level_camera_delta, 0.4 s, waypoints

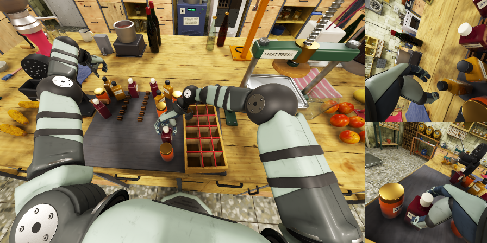R -70 519 293, -4 89 -46, -100 0 10, 52, tips 13 7 105, 20 72 105, 5 72 105, -8 34 56. L -437 450 623, -24 97 9, -33 0 -94, 37, tips 13 -15 105, 20 -63 105, 6 -64 105, -8 -34 55. Base. Head 13 56. Camera 621, 0 83 56, 100 0 0

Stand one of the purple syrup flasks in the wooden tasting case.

R500504500500500500486t500507500i500492500m500492500r501500500 L500500500499500500499t500500500i500500500m500500500r500500499 B500500500
